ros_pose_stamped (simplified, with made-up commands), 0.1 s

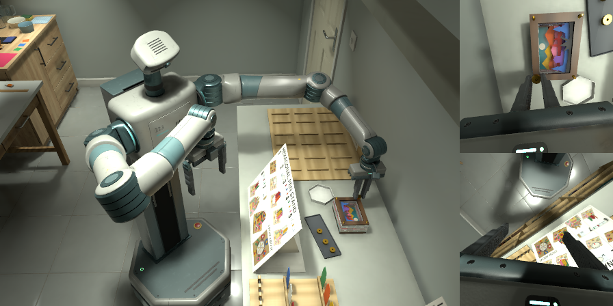R 359 -45 337, 0 0 -100, 0 100 0, 128. L 682 482 81, 0 0 -100, -63 -78 0, 21. Base. Camera 1036 -586 1227, -54 52 -67, 71 71 -3
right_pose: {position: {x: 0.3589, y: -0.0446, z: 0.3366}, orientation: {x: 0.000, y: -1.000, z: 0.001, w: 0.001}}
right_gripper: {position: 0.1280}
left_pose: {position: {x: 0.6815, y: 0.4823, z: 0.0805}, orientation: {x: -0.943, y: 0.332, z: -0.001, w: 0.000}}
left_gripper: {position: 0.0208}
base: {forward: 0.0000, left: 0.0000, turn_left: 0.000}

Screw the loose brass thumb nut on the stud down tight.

right_pose: {position: {x: 0.3590, y: -0.0446, z: 0.3365}, orientation: {x: 0.000, y: -1.000, z: 0.000, w: 0.001}}
left_pose: {position: {x: 0.6809, y: 0.4820, z: 0.0789}, orientation: {x: -0.798, y: 0.603, z: -0.001, w: -0.001}}
left_gripper: {position: 0.0109}
